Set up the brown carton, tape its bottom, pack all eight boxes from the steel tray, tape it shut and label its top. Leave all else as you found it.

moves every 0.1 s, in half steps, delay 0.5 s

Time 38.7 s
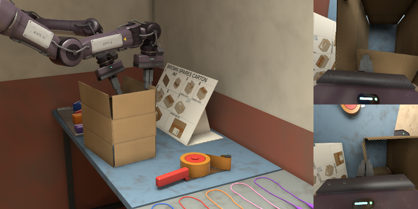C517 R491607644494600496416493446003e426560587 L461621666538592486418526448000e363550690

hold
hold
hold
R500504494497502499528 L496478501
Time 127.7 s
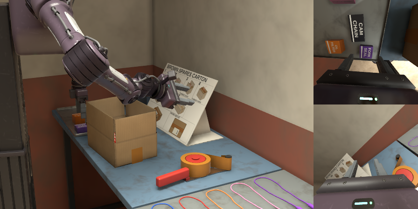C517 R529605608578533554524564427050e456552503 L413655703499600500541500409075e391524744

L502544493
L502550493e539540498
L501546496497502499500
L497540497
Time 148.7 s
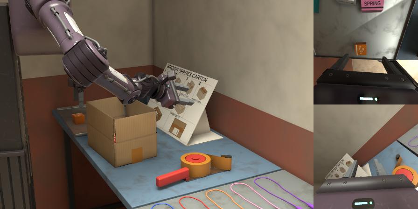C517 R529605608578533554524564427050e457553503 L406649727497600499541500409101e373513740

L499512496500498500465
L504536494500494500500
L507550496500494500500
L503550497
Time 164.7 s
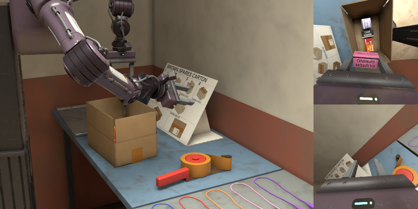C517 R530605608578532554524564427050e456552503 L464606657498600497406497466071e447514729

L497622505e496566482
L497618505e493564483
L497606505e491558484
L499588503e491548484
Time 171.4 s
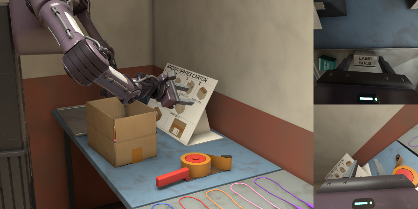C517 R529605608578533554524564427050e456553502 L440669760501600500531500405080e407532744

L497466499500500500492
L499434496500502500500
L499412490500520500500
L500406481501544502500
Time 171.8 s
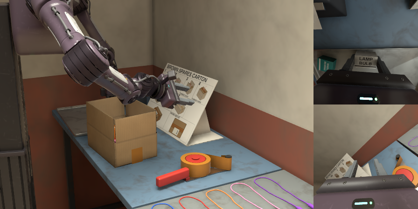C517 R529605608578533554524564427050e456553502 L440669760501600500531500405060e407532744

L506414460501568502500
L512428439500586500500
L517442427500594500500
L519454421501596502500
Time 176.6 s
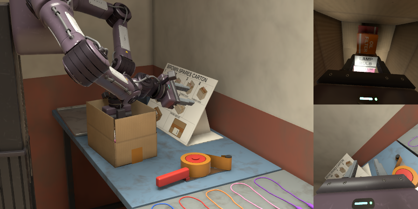C517 R529605608578533554524564427050e456552503 L459660653500600500585500553060e457544713

L498480501
L496450501
L496420501
L498394501
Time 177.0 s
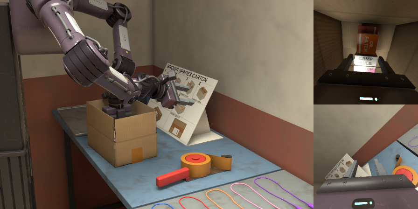C517 R529605608578533554524564427050e456552503 L459660653500600500585500553078e457544712

L498380501
L496376501
L495386510500484500500e490434522
L493400525501458502500e476440535
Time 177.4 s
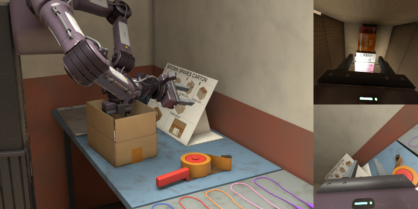C517 R530605608578533554524564427050e456552503 L459652653500600500585500553078e457541714

L487426552499434504500e443458558
L482462583499416504500e407480578
L478494603499408504500e381496580
L475512613499406504500
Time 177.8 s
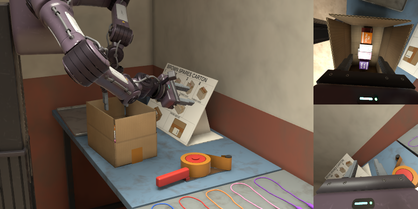C517 R529605608578532554524564427050e456552503 L459626653500600499584500554078e457528720

L472524616499406504500
L470530617501408504500
L469534615503410503500
L471538612503408503500
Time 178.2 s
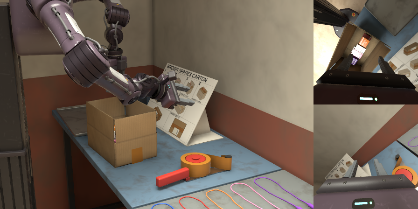C517 R530605608578532554524564427050e456553502 L457613666499600499544502590078e444519732

L470540610503408503500
L468542611503408503500
L468542609503408503500e440502490
L466542605503410503500e455504489
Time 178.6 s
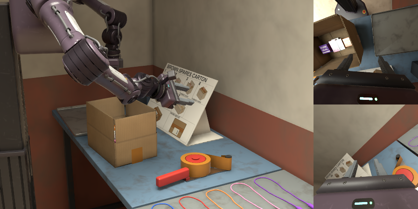C517 R529605608578533554524564427050e456552503 L451619692497600497474502597078e412520745

L468540603503410503500
L469540600505408503500
L466540597505408503500
L467538594504408501500
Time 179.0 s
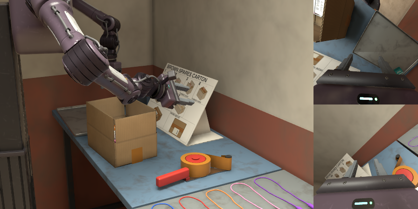C517 R529605608578533554524564427050e456552503 L444629717497600496417499556078e390520744

L465536593504408501500
L465536593504410501500
L467534593504410499500
L464534591504408499500
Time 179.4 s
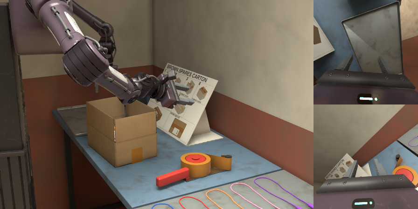C517 R529605608578533554524564427050e456552503 L437638741497600496401496488078e383521743

L465532589504412499500
L467530586504420499500
L471526572504436499500e540530502
L478518551504458499500
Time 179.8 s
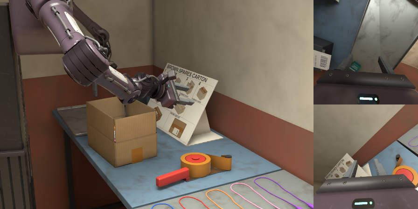C517 R529605608578533554524564427050e456553503 L430647762498600497433497426078e385521744

L484508528502476499500
L495500510
hold
hold
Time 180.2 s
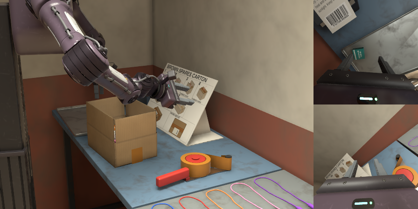C517 R529605608578533554524564427050e456552503 L423655782500600499491499400078e394524745

hold
hold
hold
L499498496
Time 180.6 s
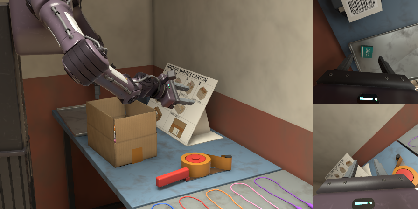C517 R529605608578533554524564427050e456552502 L421657788500600500506500400078e398527745

hold
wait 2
L501518496500498500486
L501540496
L500548494
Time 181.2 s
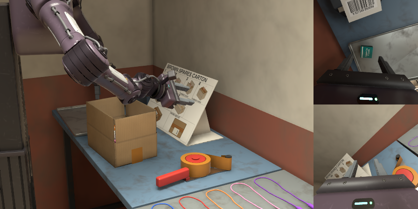C517 R529605608578533554524564427050e456553502 L421657788500600500506500400078e398527745

L501542496
L501538496
L499532496
L497516497
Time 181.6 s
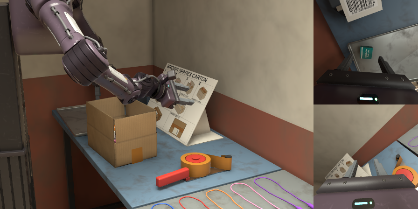C517 R529605608578533554524564427050e456553502 L421660787500600500507499400078e399528745

L497502499
hold
hold
hold
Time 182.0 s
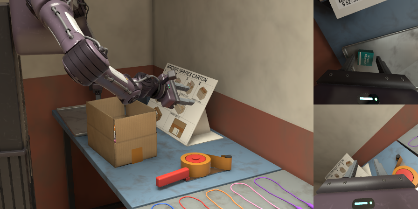C517 R529605608578533554524564427050e456553502 L421670787500600499507499400064e405537743

hold
hold
L500496500
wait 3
L499498496500500500475
hold
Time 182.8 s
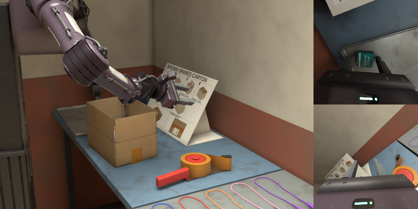C517 R529605608578533554524564427050e456553502 L421671787500600500507500400064e406539742

hold
hold
hold
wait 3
L497480499
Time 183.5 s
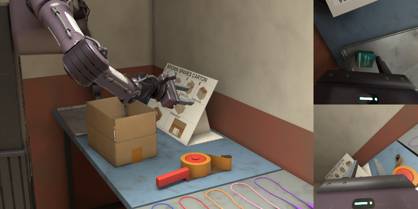C517 R529605608578533554524564427050e456553502 L421671787500600500507500400064e407539742

L498450501502500499490
L500424487500506500500
L506410465499516503500
L515414436499526503500
L523430409499530503500
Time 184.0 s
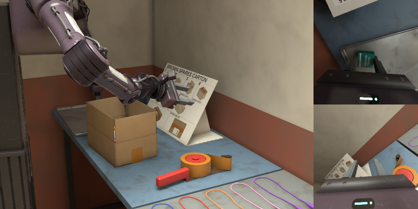C517 R529605608578533554524564427050e456553502 L421671787500600500507500400046e407539742

L529444392499532503500
L532452385499530503500
L534456384496528501500
L532460385496526501500
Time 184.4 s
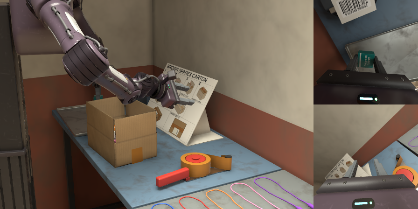C517 R529605609578533554524564427050e456553502 L422657784500600500501500400046e396526745

L530460383498526501500
L529460381500526500500
L529462381498524501500
L531462381498522501500
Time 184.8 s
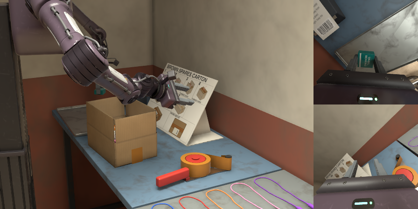C517 R529605608578533554524564427050e456553502 L428643762498600500478500402045e383518743

L534462382498522501500
L534464384498522501500
L532464385500522500500
L532464383500522500500
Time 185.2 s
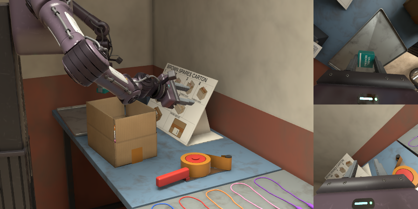C517 R529605608578533554524564427050e456553503 L436635737498600500459499409045e380517742

L534466382498520501500e623526497
L534468382500520500500
L536468383499520498500
L535470380497520499500e656494448
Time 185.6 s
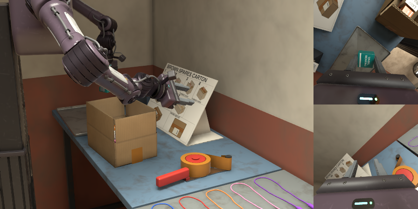C517 R529605608578533554524564427050e456553503 L443627711497600499444498417045e390520744

L537474379499520498500e669462423
L539480380501518497500e662442402
L537498385499518498500e630458387
L535520392499518498500e600492392
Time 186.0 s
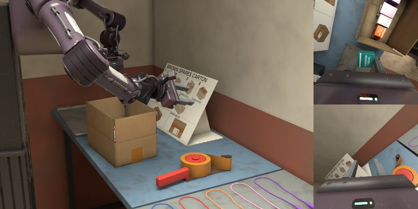C517 R529605608578533554524564427050e456553503 L451619685498600500431498428045e415526744

L525554421499514498500
L511592463499508498500
L500616494
L497618505
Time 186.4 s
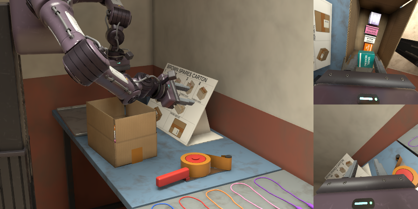C517 R530605608578533554524564427050e456552503 L459614659499600500421499439045e450520727

L496606506
L497590503
L497570503
L497548503
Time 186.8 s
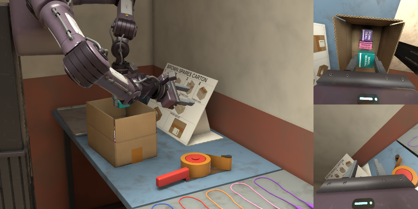C517 R530605607578532554524564427050e456553502 L466626641500600501415500447045e466525708

L497528503
L497512503
hold
hold
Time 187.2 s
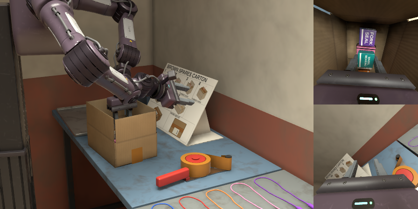C517 R529605608578533554524564427050e456553502 L466650642500600500415500447045e465540704

hold
hold
hold
L496500501
